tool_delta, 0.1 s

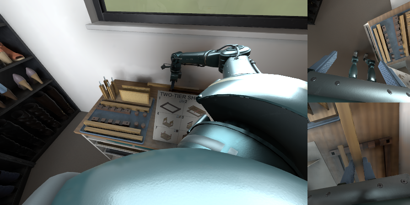R 140 473 611, 0 100 0, 20 0 98, 22. L -458 175 176, 0 100 0, 74 0 67, 110. Base. Head -42 47. Camera 610, 0 73 68, 100 0 0

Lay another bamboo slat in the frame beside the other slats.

R465522535500500501478 L500500500 B500500500
